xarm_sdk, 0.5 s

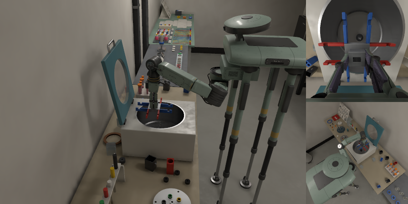R 613 237 265, 0 0 -100, 0 100 0, 40. Base. Camera 452 1494 1036, 11 -85 -52, -99 -13 0
arm.set_servo_cartesian([612.8, 236.6, 265.0, 179.9, -0.2, 179.9])
arm.set_gripper_position(281)
base.move(0.0, 0.0, 0.0)

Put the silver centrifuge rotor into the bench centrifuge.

arm.set_servo_cartesian([583.9, 247.1, 239.0, 179.9, -0.2, 179.9])
arm.set_gripper_position(189)
base.move(-0.2, -0.1, 0.0)
